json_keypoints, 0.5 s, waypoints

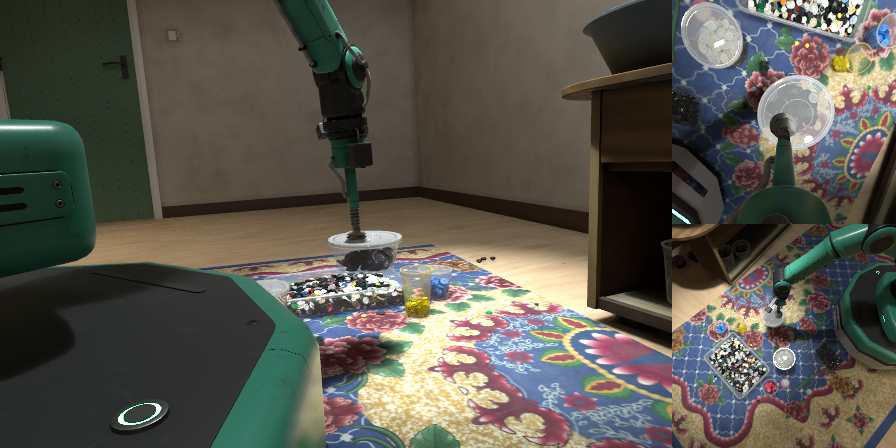R 607 30 204, 10 1 -99, 88 -46 8, 0. Camera -2 -359 350, 81 57 -15, 57 -82 -7
{"arm": {"points": [595.1, 28.2, 323.5, 598.2, 34.2, 203.3, 615.9, 24.9, 204.9]}}

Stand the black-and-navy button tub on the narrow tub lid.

{"arm": {"points": [546.4, 186.0, 320.6, 547.9, 192.5, 200.3, 567.6, 189.2, 202.1]}}
